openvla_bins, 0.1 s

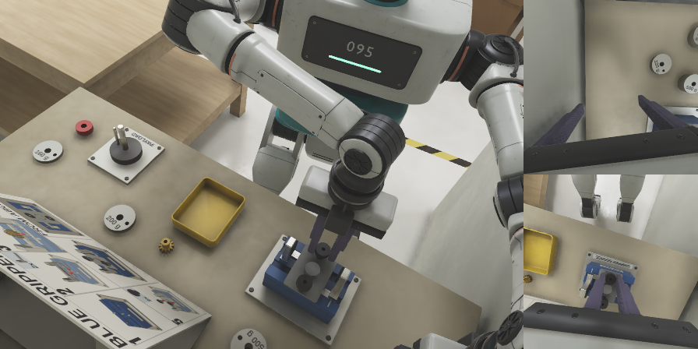R 104 124 685, -10 61 79, 92 36 -16, 25. L 219 309 556, -10 61 79, -93 -33 13, 128. Camera 702, 10 -61 -79

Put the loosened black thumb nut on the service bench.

128 128 128 130 116 113 1 128 128 128 128 128 128 255
